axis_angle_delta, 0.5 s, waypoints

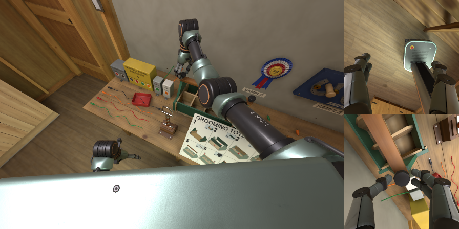R 674 -106 257, -1 0 -100, -61 79 0, 40, tips 0 -29 145, 12 28 146, -12 28 146. L 251 255 29, 0 0 -100, 0 -100 0, 126, tips 0 75 145, 12 -74 147, -12 -74 147. Base. Camera 120 -4 742, 50 -3 -87, -6 -100 0

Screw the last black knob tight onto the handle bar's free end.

right position: 0.1 0.2 0.0; rotation: 0.01 0.00 1.00 48.5; thumb: 0.0 0.0 0.0; index: 0.0 0.0 0.0; middle: 0.0 0.0 0.0
left position: 0.0 0.0 0.0
base: 0.0 0.0 0.0
